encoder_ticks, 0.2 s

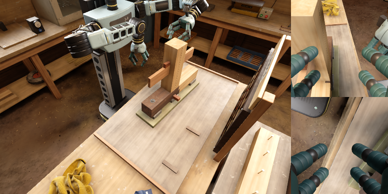R joints 117 44 -99 128 -70 86 -121, 340 -106 218, 2 1 -100, 92 39 2, 31, tips 18 -23 132, 19 24 131, -19 23 131, -19 -23 131. L joints 103 39 -84 84 -35 66 -145, 498 6 380, -10 -86 -50, -99 13 -1, 55, tips 18 36 131, 19 -35 131, -19 -35 131, -19 36 131. Torso joints 667. Base. Camera 860 -722 807, -41 53 -75, 79 61 0
3376,2548,926,3508,1254,3023,676,31,18,-23,132,19,24,131,-19,23,131,-19,-23,131,3215,2493,1095,2998,1654,2804,393,55,18,36,131,19,-35,131,-19,-35,131,-19,36,131,667,0,0,2048

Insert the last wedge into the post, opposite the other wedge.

3377,2547,926,3506,1255,3024,676,30,19,-24,132,19,23,131,-19,23,131,-19,-23,131,3234,2625,1099,3220,1656,2742,464,59,18,38,131,19,-37,131,-19,-38,131,-19,38,131,666,0,0,2048
